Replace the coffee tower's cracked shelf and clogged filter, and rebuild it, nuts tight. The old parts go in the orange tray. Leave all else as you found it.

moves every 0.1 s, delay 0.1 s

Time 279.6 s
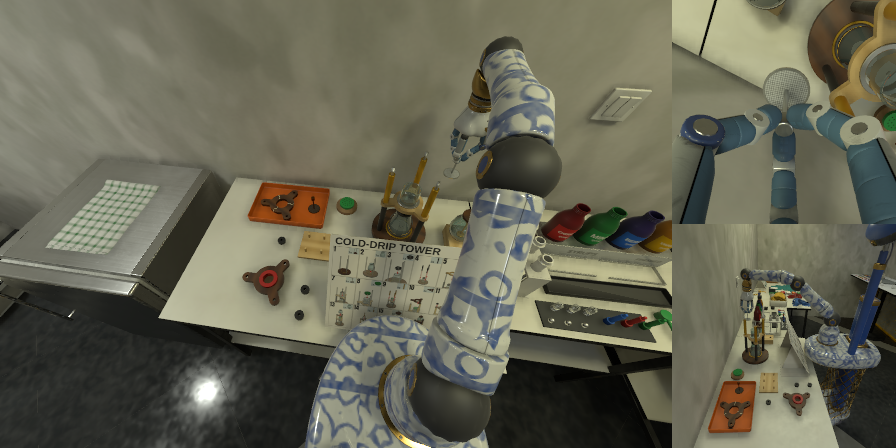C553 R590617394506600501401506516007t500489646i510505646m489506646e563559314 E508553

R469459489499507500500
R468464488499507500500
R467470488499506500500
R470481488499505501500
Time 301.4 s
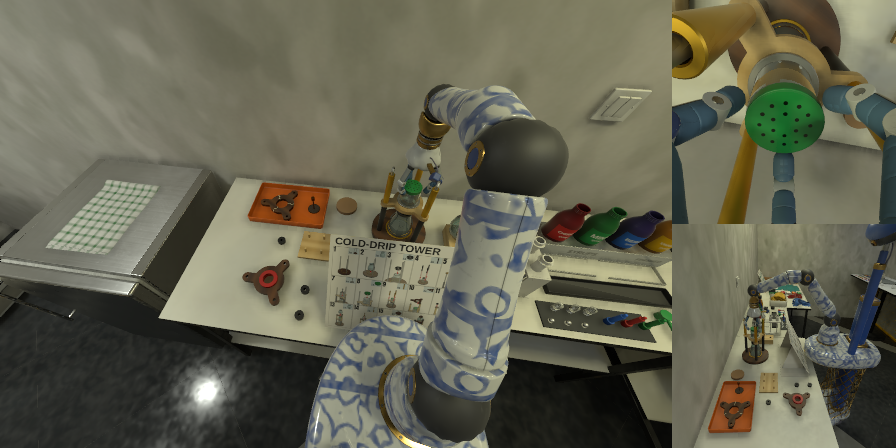C553 R559635384500600501409500542064t500460647i535520647m466520647e552548306 E508553

R500494500m499501500
R500488499
R500479499
R500471499
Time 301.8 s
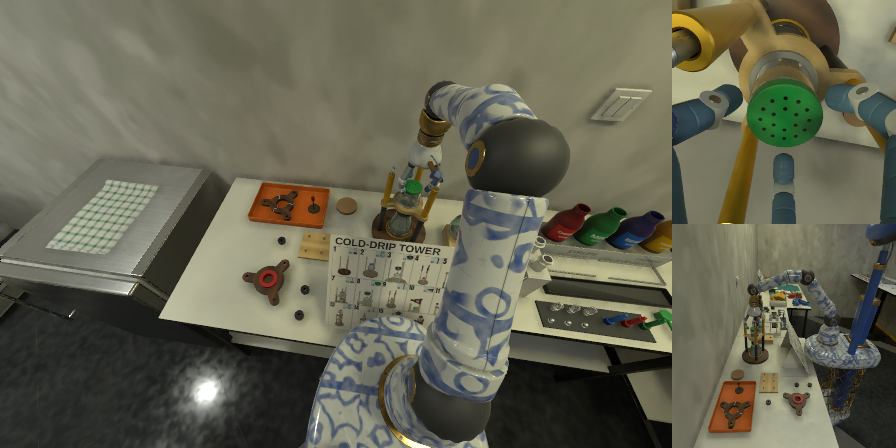C553 R559632384500600501409500542067t500459647i536521647m464521647e552548305 E508553

R500466500
R500463500
R499462500
R497463500499499500500t500497500i502502500m498501500
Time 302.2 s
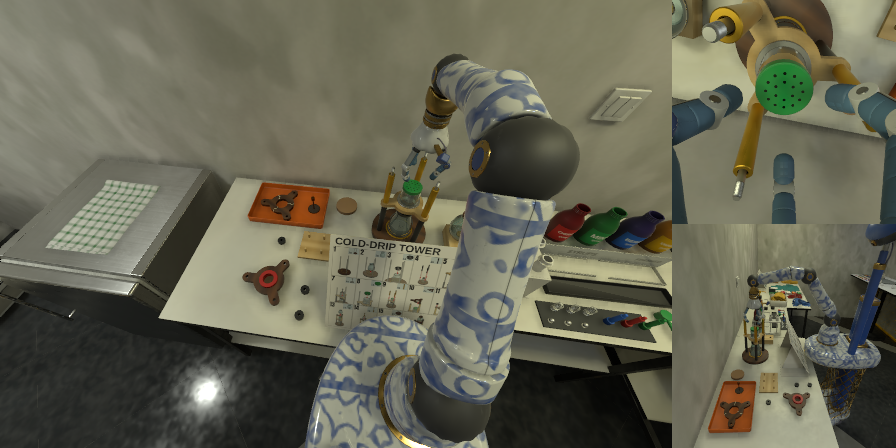C553 R559618384500600501409500542067t500459647i536521647m464521647e551546302 E508553

R490467500499498500500t500491500i507504500m493504500
R482474501t500486500i512507500m488507500
R472483500500498500500t500483500i515509500m485509500
R463491500500498500500i512507500m488507500
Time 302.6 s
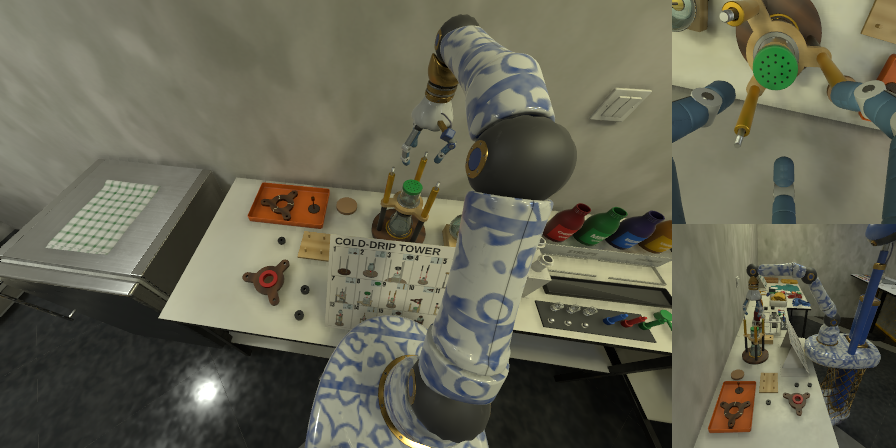C553 R555605384500600500408500540081t500451647i541524647m458524647e550546302 E508553

R455500498500498500500t500493500
R449508495500497500500
R448514493500497501500
R449518491500497501500
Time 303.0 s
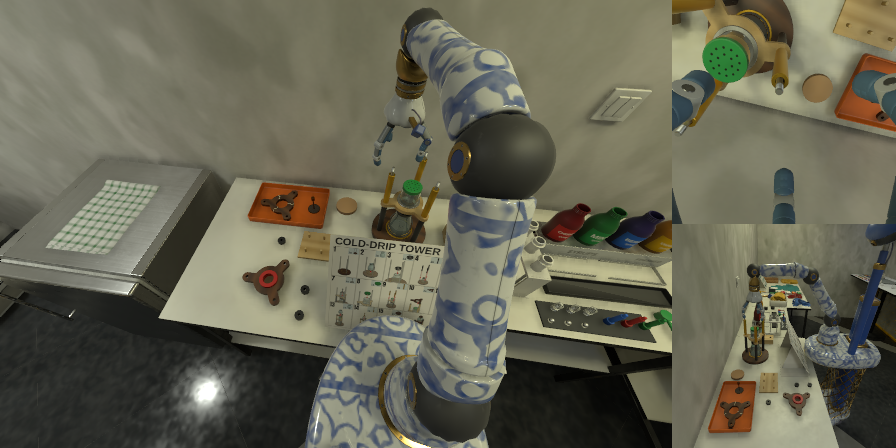C553 R537604383500600500407500537107t500439647i553531647m447531647e544545302 E508553

R451521489500497500500
R453523488500497500500
R454525486500497501500
R455527485500497501500
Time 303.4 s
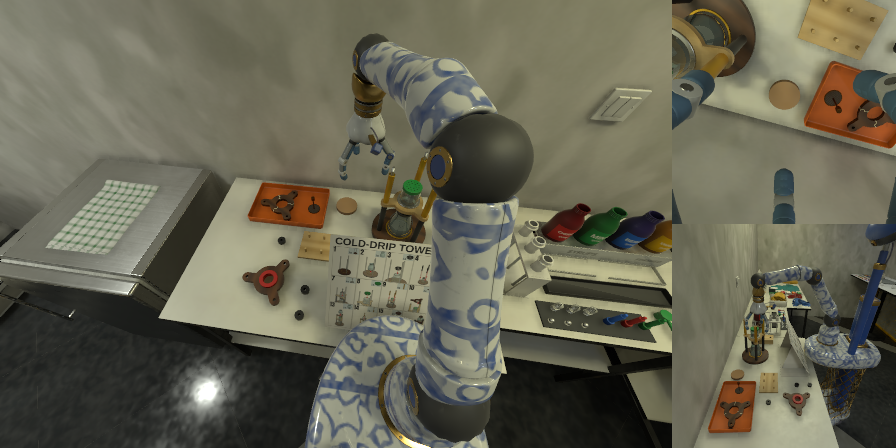C553 R519611380500600500406500534107t500438647i553531647m446531647e537544300 E508553

R456527483500497500500
R457528482500497500500
R459529481500497501500
R460530480500497501500
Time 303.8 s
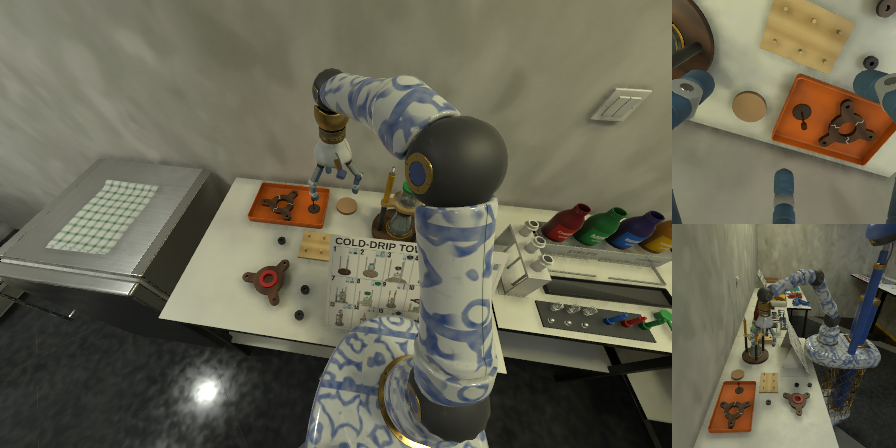C553 R497624372500600500404500529107t500438647i553531647m446531647e531544299 E508553

R461531479500497500500
R461531478500497500500
R463532476500497501500
R464532475500497501500
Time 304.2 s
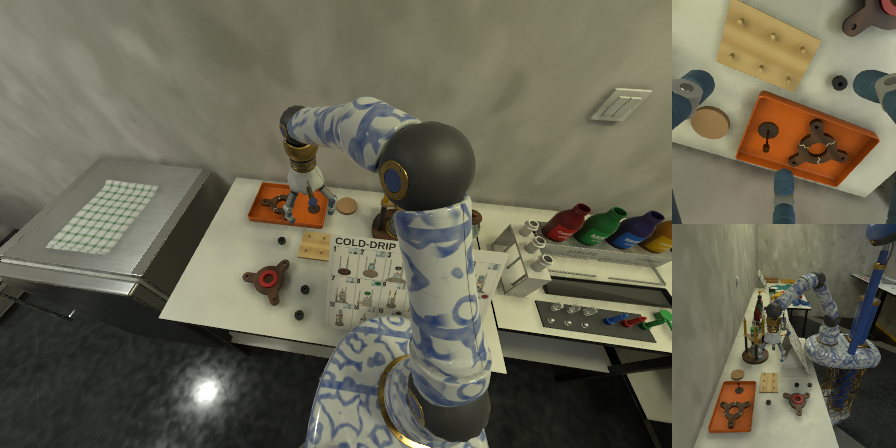C553 R482636365500600500403500525107t500438647i553531647m446531647e524546300 E508553

R465533474
R466533474500497500500
R468534473500497500500
R469534472500497501500
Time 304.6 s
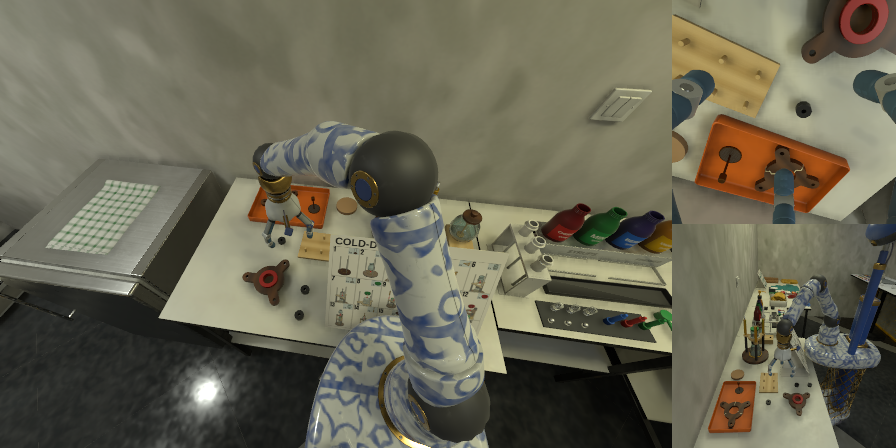C553 R465652352500600500402500521107t500438647i553531647m446531647e516550301 E508553

R471536471500497501500
R473535471500497501500
R477534473500498500500
R482531478500498500500
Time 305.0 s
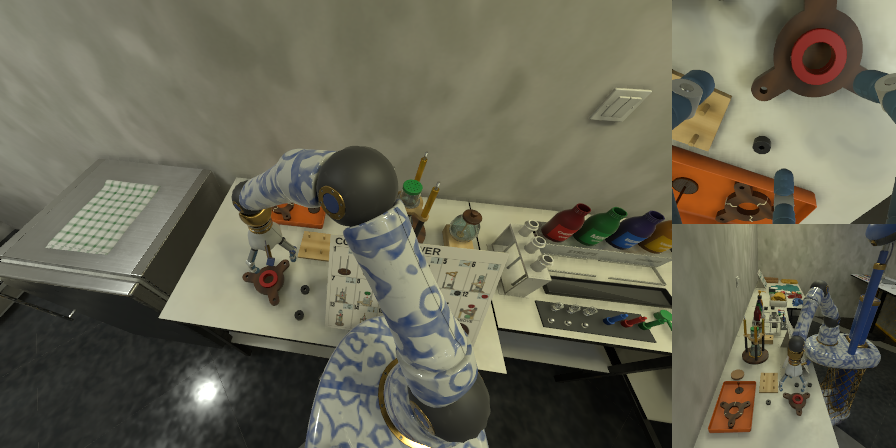C553 R453667340500600500401500517107t500438647i553531647m446531647e506555302 E508553

R489524486500498501500
R495516492
R498507497
R499502499
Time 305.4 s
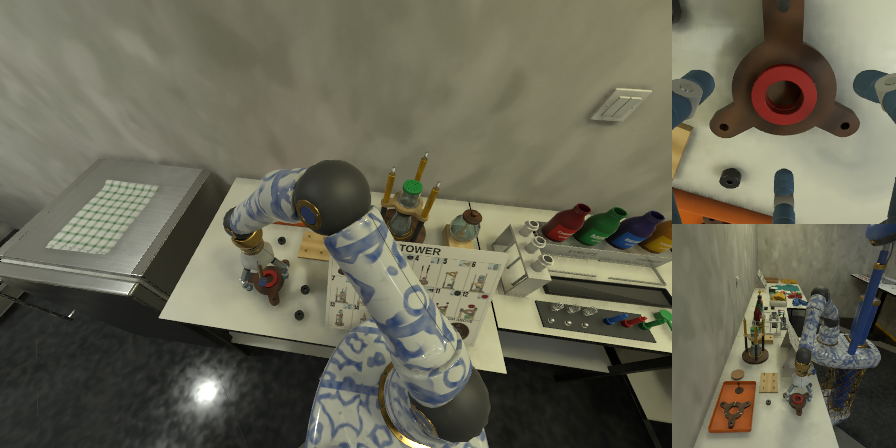C553 R447678333500600500401500514107t500438647i553531647m446531647e500560302 E508553

hold
R501500500
hold
R502504500
R502509499500499500500
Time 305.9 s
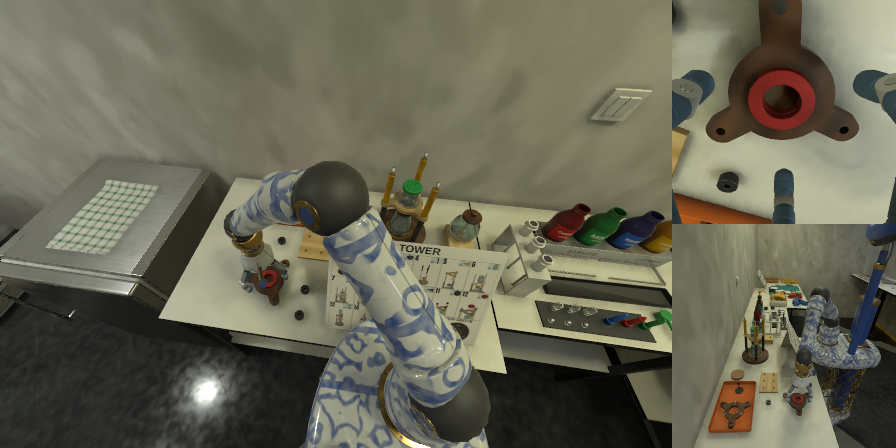C553 R447678333499600500401499514107t500438647i553531647m446531647e500560302 E508553

R502515500
R501518500
R500517500
R500513500
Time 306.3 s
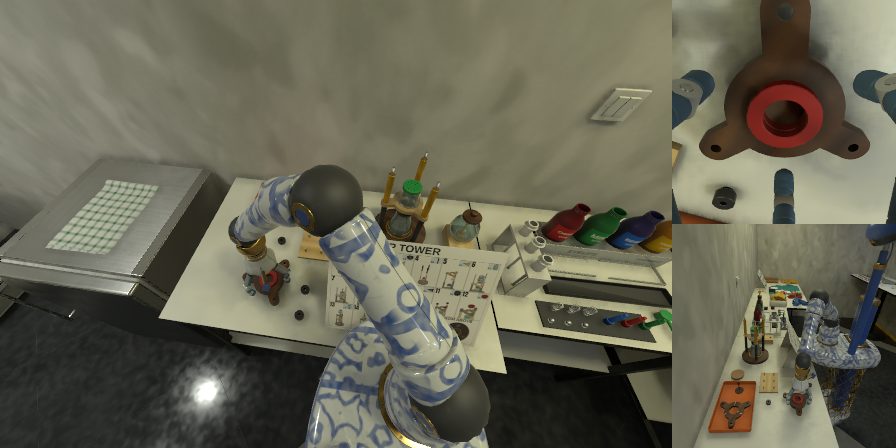C553 R448685333500600500401500513107t500438647i553531647m446531647e498563304 E508553

R500507500
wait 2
Rt500505500i498499500m502499500
Rt500507500i496498500m504498500
hold
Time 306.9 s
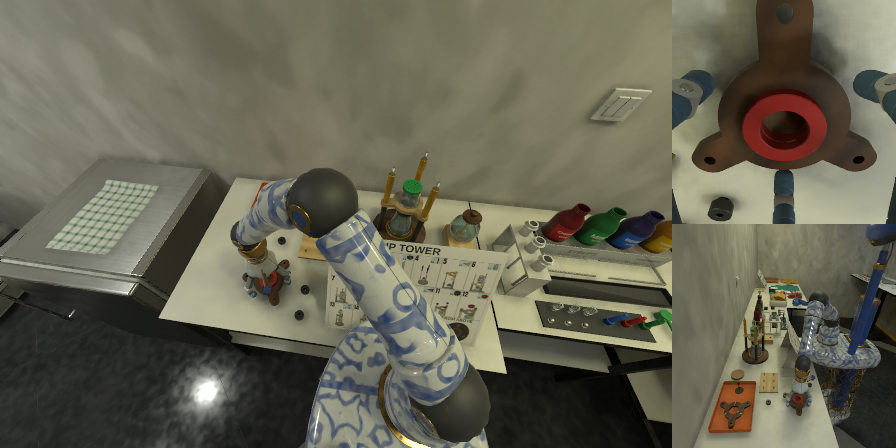C553 R448688333499600500401499513107t500438647i553531647m446531647e497565305 E508553

Rt500502500i496498500m504498500
Ri496497500m504498500
Ri496497500m504498500
Rt500502500i496497500m504498500
Rt500503500i500501500m499500500
